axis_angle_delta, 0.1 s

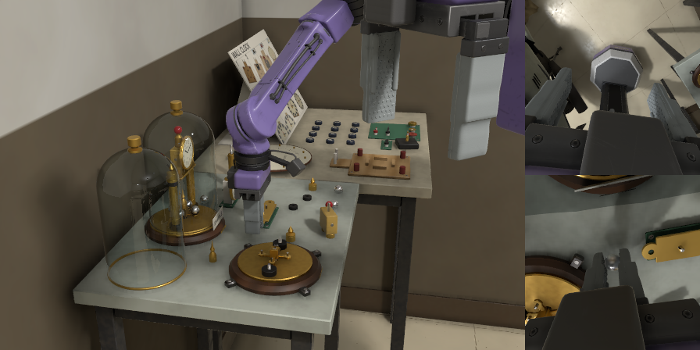R 401 -472 30, 0 0 -100, -63 -78 0, 18. L 532 125 414, 0 0 -100, 0 -100 0, 94. Base. Camera 836 473 551, -40 -84 -37, -90 44 -2

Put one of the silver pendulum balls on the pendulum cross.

right position: 0.8 2.5 4.7; rotation: -0.93 0.36 0.05 0.1; gripper: 0.0
left position: -0.1 0.0 0.0; rotation: 0.22 -0.96 -0.20 0.1
base: 0.0 0.0 0.0
